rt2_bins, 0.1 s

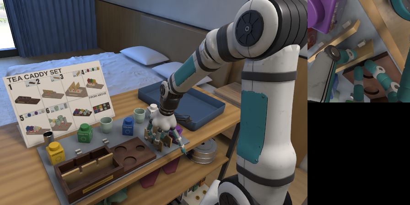R 446 -217 72, 15 -4 -99, 26 97 0, 22, tips 0 -18 146, 112 -36 130, 11 15 147, -12 15 147, -113 -37 129. Camera 89 378 651, 48 -72 -51, -80 -59 8

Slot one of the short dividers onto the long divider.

0 128 128 125 128 128 128 220 128 128 128 128 128 128 128 128 128 128 128 128 128 128 128
